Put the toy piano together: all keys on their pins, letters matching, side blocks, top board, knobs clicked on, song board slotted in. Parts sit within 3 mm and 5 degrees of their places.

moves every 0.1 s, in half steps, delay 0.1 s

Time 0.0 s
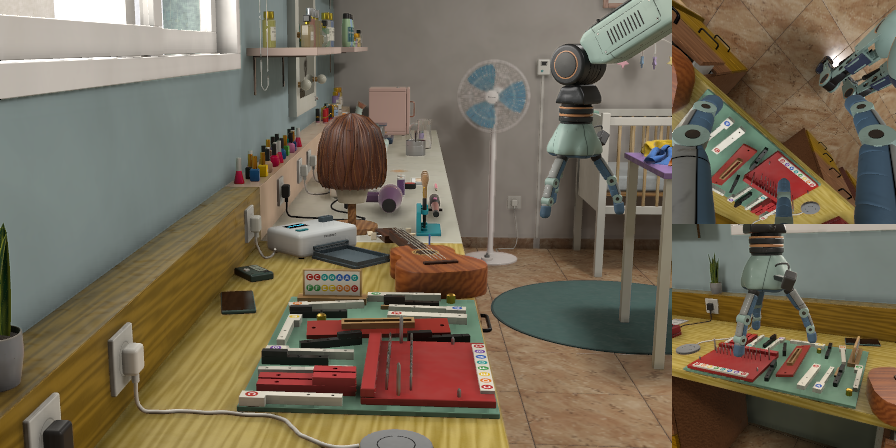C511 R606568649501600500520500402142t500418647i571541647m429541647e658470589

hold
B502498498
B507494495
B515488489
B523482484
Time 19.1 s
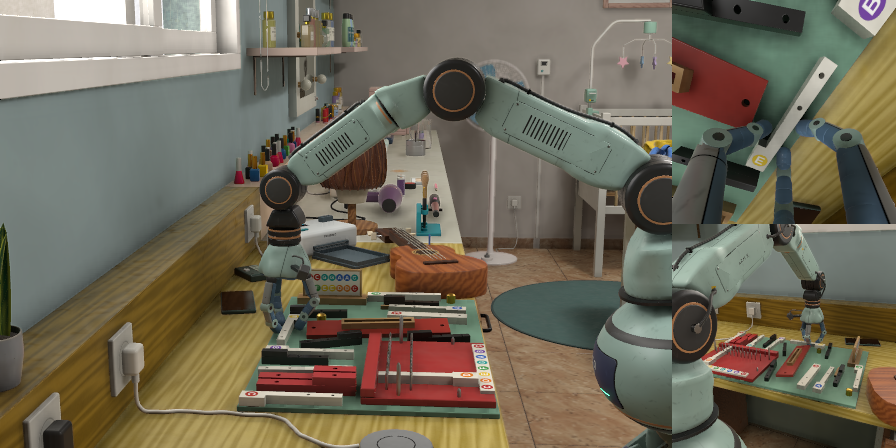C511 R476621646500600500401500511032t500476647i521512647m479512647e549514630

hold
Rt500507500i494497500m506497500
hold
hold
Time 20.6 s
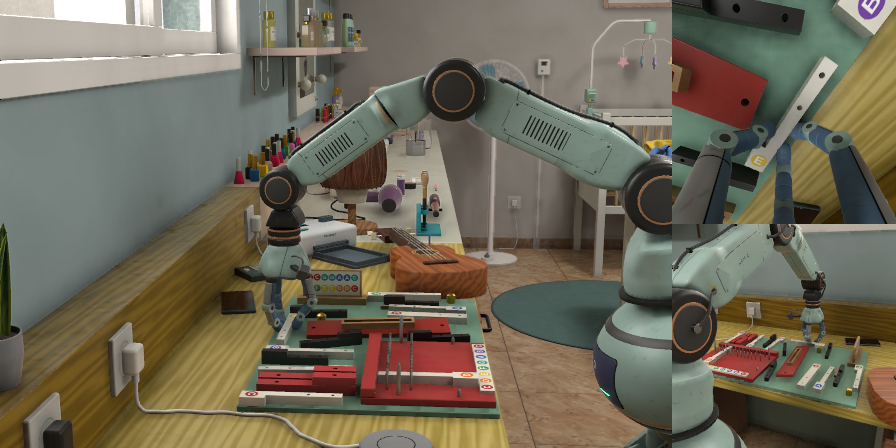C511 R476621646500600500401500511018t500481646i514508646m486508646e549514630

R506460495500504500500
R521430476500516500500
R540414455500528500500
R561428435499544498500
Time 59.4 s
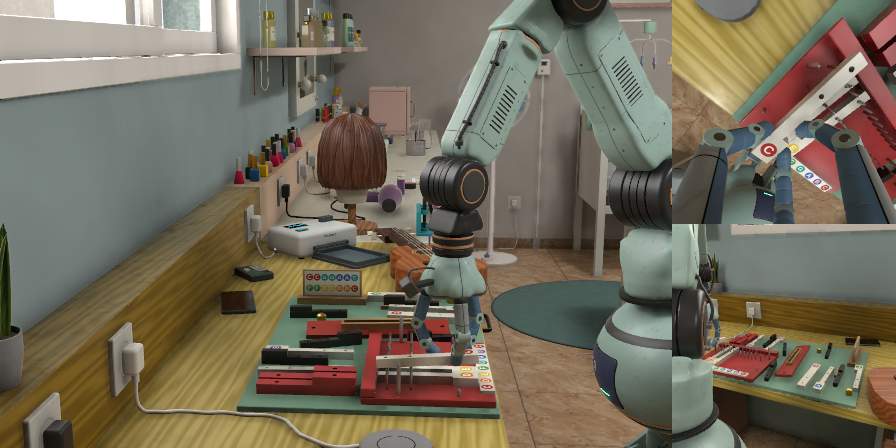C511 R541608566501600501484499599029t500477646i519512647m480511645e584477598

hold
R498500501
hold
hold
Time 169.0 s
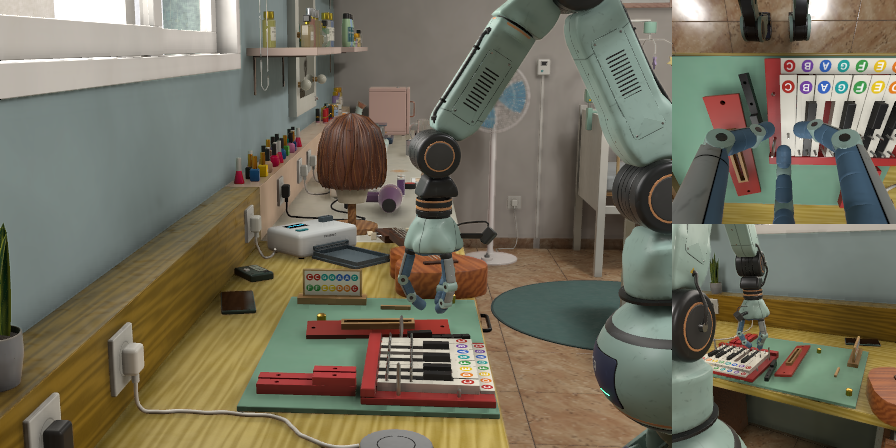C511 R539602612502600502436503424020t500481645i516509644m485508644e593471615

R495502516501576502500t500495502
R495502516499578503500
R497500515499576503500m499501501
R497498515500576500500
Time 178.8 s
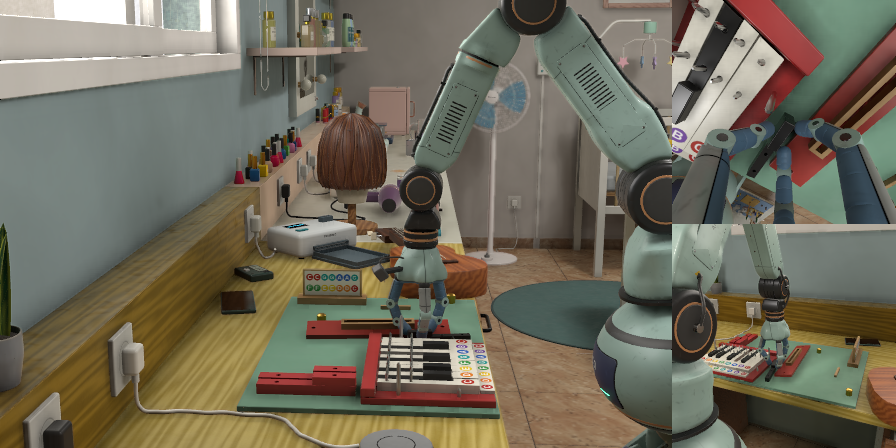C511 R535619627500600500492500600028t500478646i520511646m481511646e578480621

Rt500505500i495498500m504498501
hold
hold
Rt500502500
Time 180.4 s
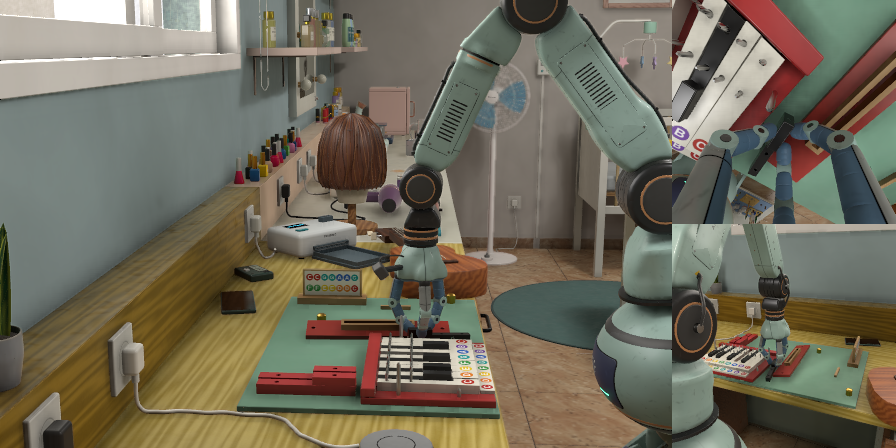C511 R536617627500600500491500600018t500482646i515508645m486508646e579480621

R502418486500464500500
R502418478500444500500
R503444471500430500500
R502474470500424500500
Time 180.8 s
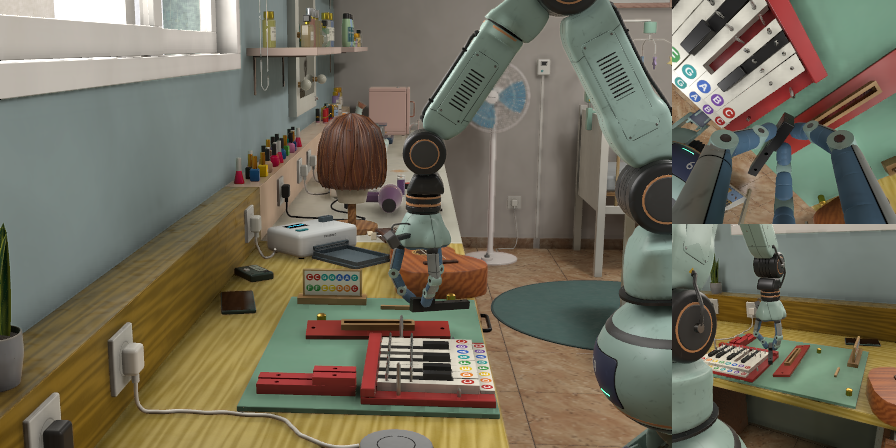C511 R536602623500600500461500592018t500482646i515508645m486508646e590473618

R501490468499422498500
R503498467499420498500
R502502470500422500500
R502502470500422500500
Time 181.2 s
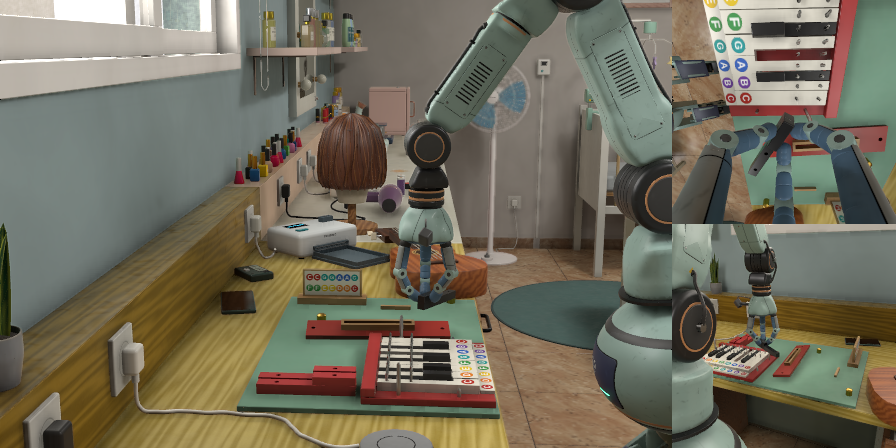C511 R537600616500600500415500553018t500482646i515508645m486508646e594471616

R501500468500422500500
R503500467500422500500
R504500469500420500500
R504500469499420498500
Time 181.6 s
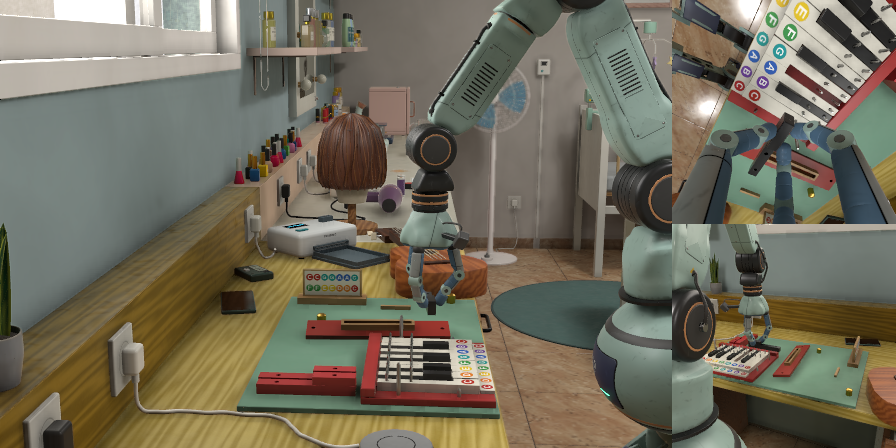C511 R537600609500600500400500497018t500482646i515508645m486508646e594471614

R501500468499422498500
R501500468498420501500
R504500469498420501500
R503500467500420500500
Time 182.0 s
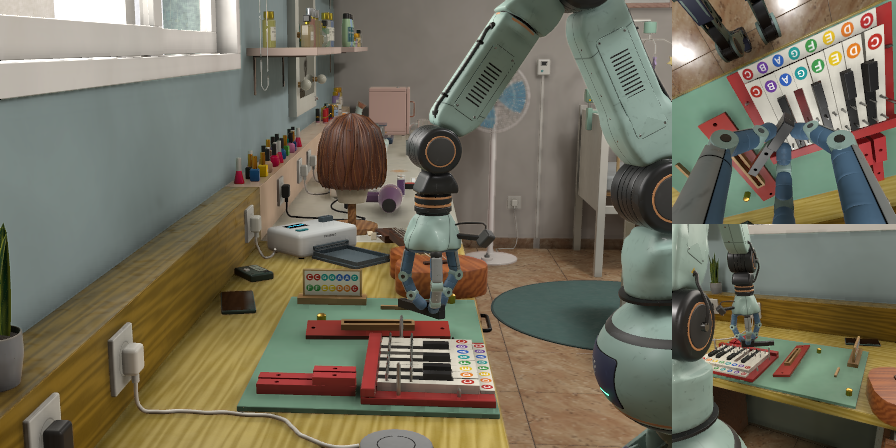C511 R538600602500600500420500440018t500482646i515508645m486508646e594471613

R502500470500422500500
R502506470500422500500
R502518470500426500500
R501526477500442500500
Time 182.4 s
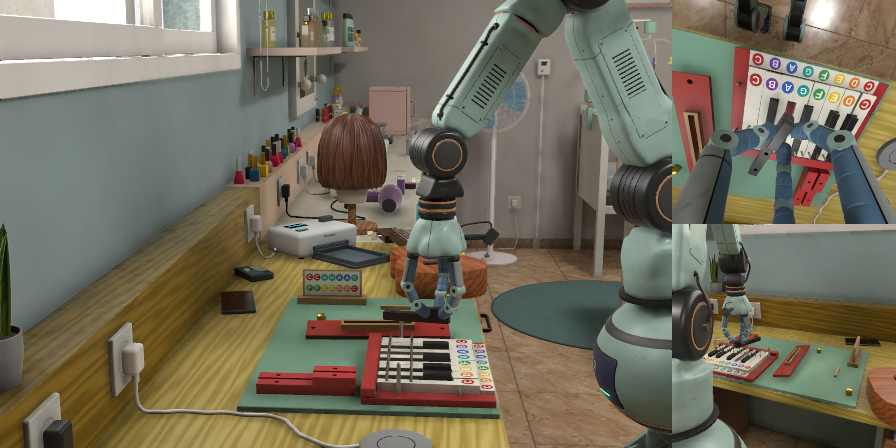C511 R538601596500600500467500405018t500482646i515508645m486508646e593471611

R502530486500466500500
R502524495500484500500
R501510497
R500502500
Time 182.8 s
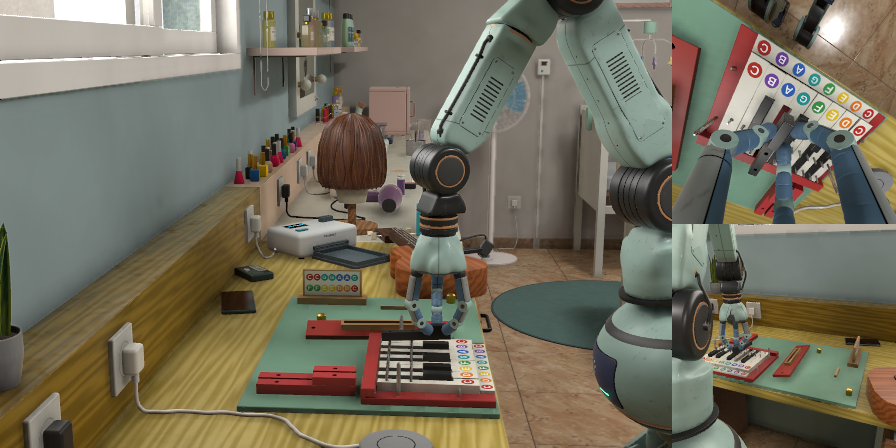C511 R539606593501600500491501400018t500482646i515508645m486508646e588474609

hold
hold
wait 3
R500506500504500503500
R502512499505500506500
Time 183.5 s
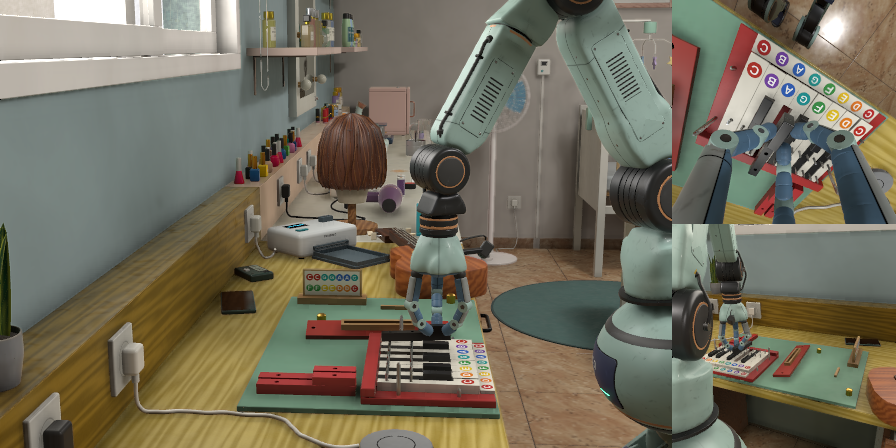C511 R539606593501600500490500400018t500482646i515508645m486508646e588474609

R502512499505500504500
R500508500
R500506500501500502500
R500508500
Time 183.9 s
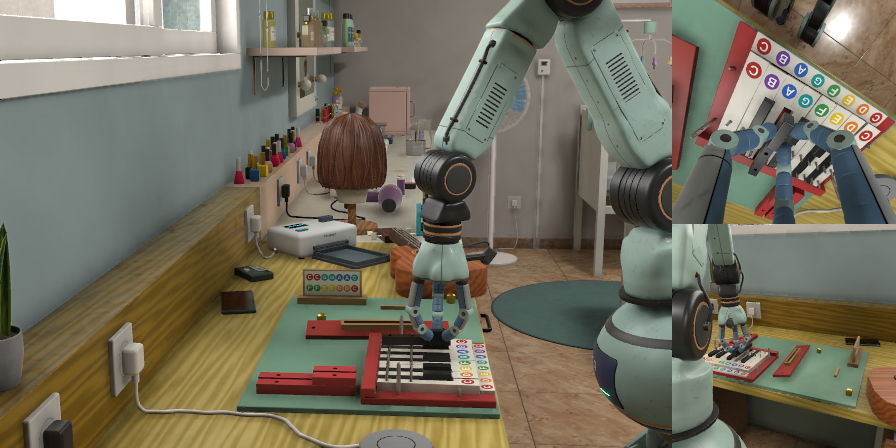C511 R539608593498600503490503401018t500482646i515508645m486508646e587474608

R500508500
R500508500
R500510500
R500512500
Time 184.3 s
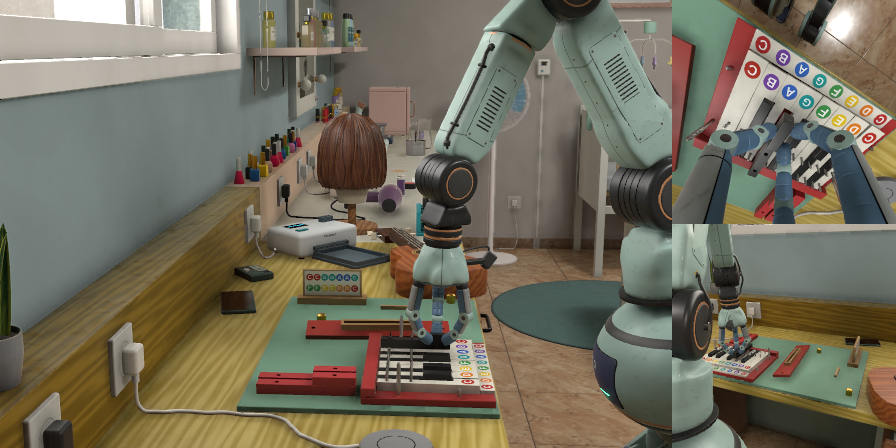C511 R539610593497600503490503401018t500482646i515508645m486508646e586475607

R500510500
R500506500
R500504500
hold
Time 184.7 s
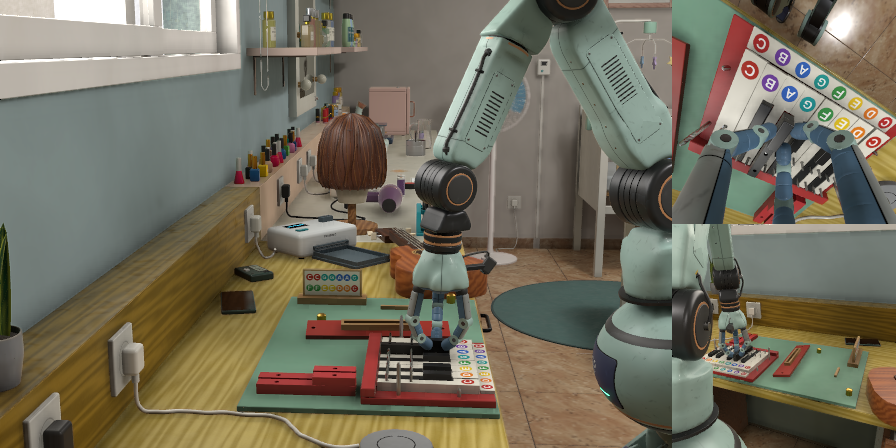C511 R539612593497600504490503401018t500482646i515508645m486508646e584476607

hold
hold
Rt500501500i500500501m499500500
Rt500501500i500500501m501500500
Rt500498500i502501500m498501500
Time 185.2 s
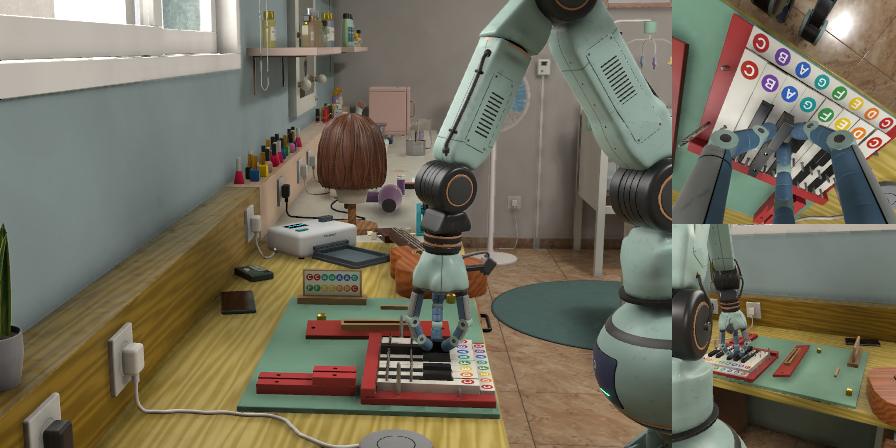C511 R539612593497600503490503401019t500482646i515508646m485508646e584476607

Rt500496499i504501499m496502500
hold
Rt500498500i502501500m496502500
Ri501501501
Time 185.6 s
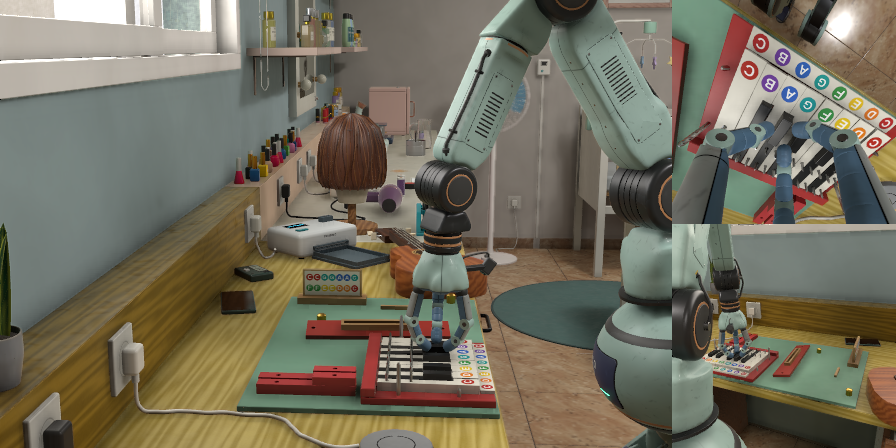C511 R539612593497600503490503401024t500479646i517509646m483510646e584476607

Ri501501501
Rt500499500
Ri501501500
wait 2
R492486497502500499500t500504500i496498500m504498500
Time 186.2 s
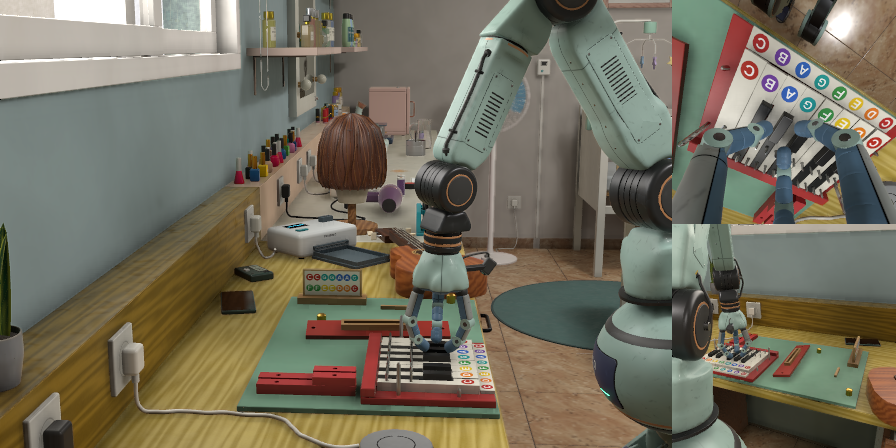C511 R539612593497600503490503401030t500477646i520511646m480511646e584476607

R477472494504500500500
R447474485508500498500t500504500m504498500
R420484476512500496500t500504500i496498500m504497500
R403494469514500497500t500504500
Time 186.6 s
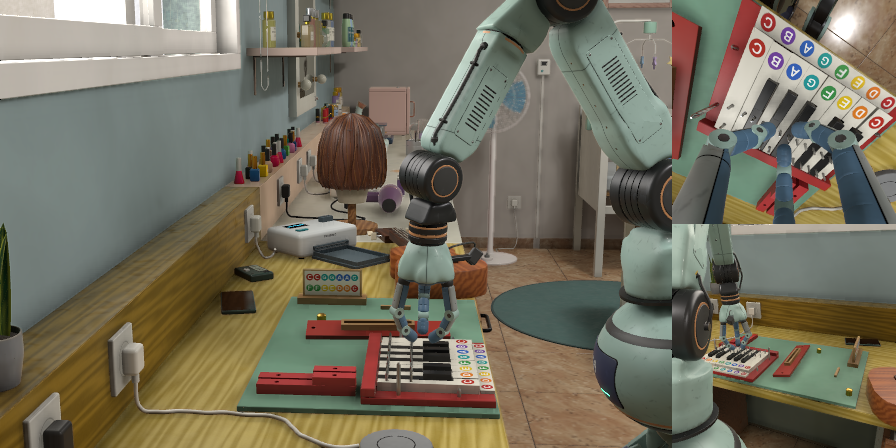C511 R531608590498600508490508401021t500481646i516509646m484509646e584476606

R393498468517500498500t500503499i495497498m505497498
R393500468517500498500t500511495i485491492m515491492
R393500468515500499500t500503499i495497498m505497498
R391500469515500499500t500508497i491495495m509495495
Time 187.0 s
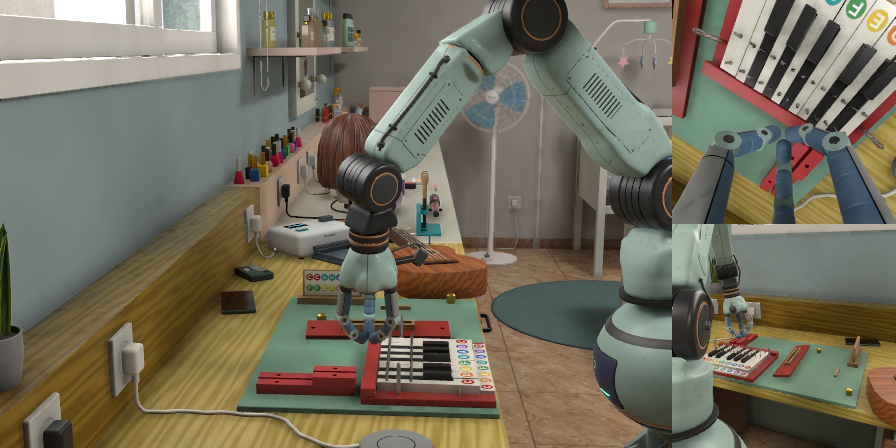C511 R508607584501598520490520403001t500489644i507503643m493503643e570487599

R394502469515500499500t500495503i506504504m494505504
R399512471515498499500
R415522474512498498500m494504503
R443526482509500500500i503502501
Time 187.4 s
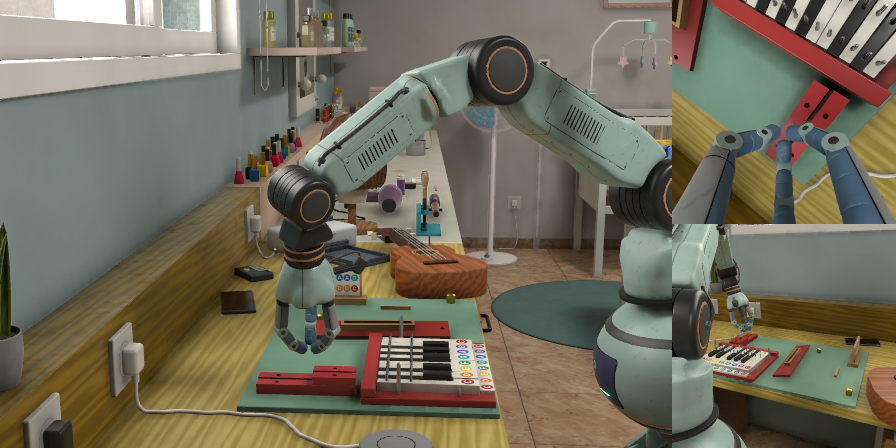C511 R486609577503595531492531405011t500486646i511506646m489507646e556506590

R470524491
R489514497
hold
hold
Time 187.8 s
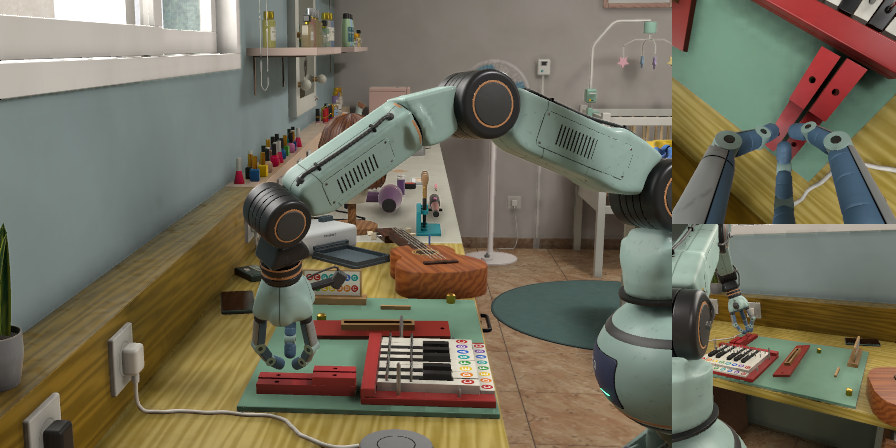C511 R480613576504594534491534406014t500485647i513507646m487507646e551518586

hold
hold
hold
R499508503
R498514505
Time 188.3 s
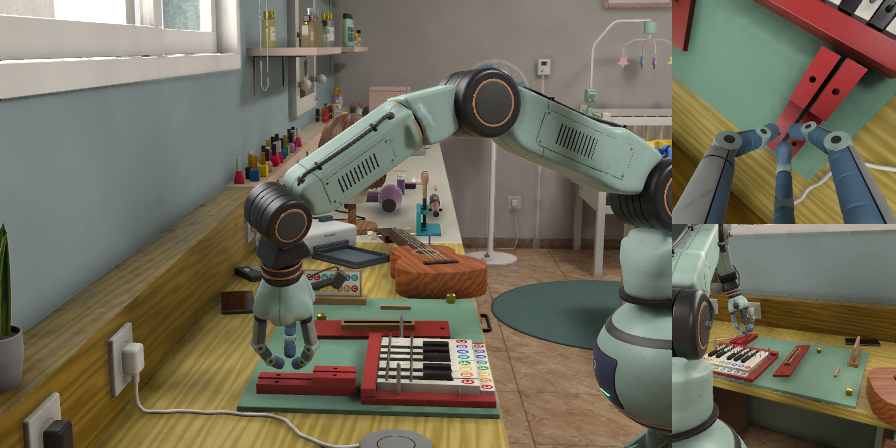C511 R480613576503594534491534406014t500485647i513507646m487507646e551518586

R498516505
R499516503
R499514503
R498510501
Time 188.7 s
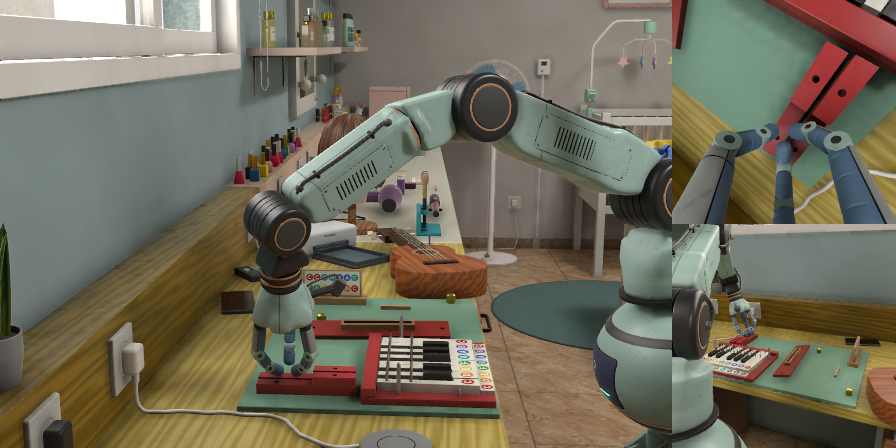C511 R480616577503594534491534406014t500485647i513507646m487507646e550519586

R499506503
R501502506
R504502516
R503502523
